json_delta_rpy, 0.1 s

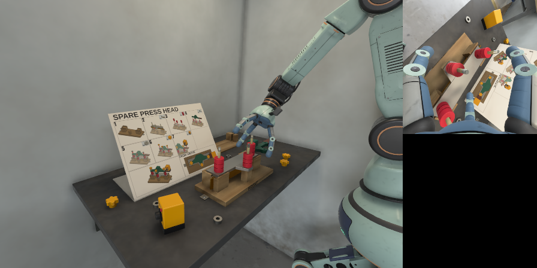R 365 72 165, 29 63 -72, 95 -8 31, 142, tips 0 -79 147, 69 40 147, -68 40 147. Base. Camera 210 729 391, 44 -85 -29, -89 -46 1

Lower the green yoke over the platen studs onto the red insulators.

{"arm": {"position": {"x": 5.8, "y": -12.7, "z": 5.5}, "rotation": {"roll": -1.1, "pitch": 1.1, "yaw": 0.0}, "grip": 0.86, "thumb": {"thumb_x": 0.0, "thumb_y": 1.5, "thumb_z": -0.9}, "index": {"index_x": -1.8, "index_y": -1.6, "index_z": -0.3}, "middle": {"middle_x": 1.8, "middle_y": -0.6, "middle_z": -0.4}}}
